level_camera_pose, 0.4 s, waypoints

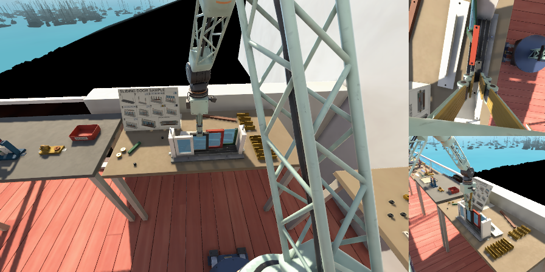R -27 595 656, 0 100 0, 7 0 -100, 15. Base. Camera 783, 0 69 72, 100 0 0
R493649414500600500507500400015 B500500500

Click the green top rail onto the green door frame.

R493649414500600500508500400028
